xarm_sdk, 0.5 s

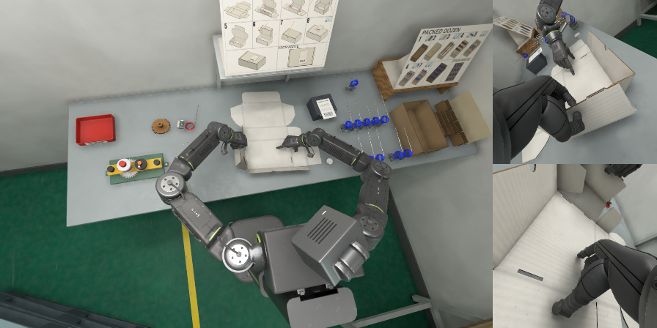R 514 -142 10, 0 -2 -100, 32 95 -2, 60, tips 14 -9 102, 13 91 103, 5 37 62, -8 34 56, -18 32 50. L 517 121 110, -9 2 -100, -10 99 3, 0, tips 14 -29 91, 17 -41 90, 6 -37 53, -9 -35 48, -18 -34 44. Base. Camera 142 246 1133, 27 -14 -95, -16 -98 9
right.set_servo_cartesian([513.5, -142.2, 10.3, -178.7, 0.2, 161.4])
right.set_gripper_position(628)
right.move_thumb(13.6, -8.5, 102.4)
right.move_index(13.3, 90.7, 103.1)
right.move_middle(5.1, 36.5, 62.2)
right.move_ring(-8.3, 34.0, 55.5)
right.move_little(-17.7, 32.5, 50.0)
left.set_servo_cartesian([516.6, 120.8, 109.9, 178.4, -5.1, -173.9])
left.set_gripper_position(0)
left.move_thumb(14.0, -29.0, 91.2)
left.move_index(16.5, -41.1, 90.4)
left.move_middle(5.6, -37.5, 52.9)
left.move_ring(-8.8, -35.3, 47.5)
left.move_little(-18.2, -34.1, 43.5)
base.move(0.0, 0.0, 0.0)

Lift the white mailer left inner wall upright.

right.set_servo_cartesian([512.0, -143.3, 0.5, -177.7, 0.0, 161.8])
right.set_gripper_position(586)
right.move_thumb(11.0, -6.6, 102.6)
right.move_index(15.4, 90.6, 103.1)
right.move_middle(5.6, 36.2, 62.4)
right.move_ring(-8.4, 34.2, 55.5)
right.move_little(-17.1, 32.4, 50.3)
left.set_servo_cartesian([515.6, 83.1, 120.7, 174.3, -5.0, -173.6])
left.move_thumb(17.7, -47.7, 79.1)
left.move_index(19.5, -27.8, 79.5)
left.move_middle(5.5, -37.5, 52.8)
left.move_ring(-9.0, -35.5, 47.4)
left.move_little(-17.8, -34.2, 43.2)
base.move(0.0, 0.1, 0.0)
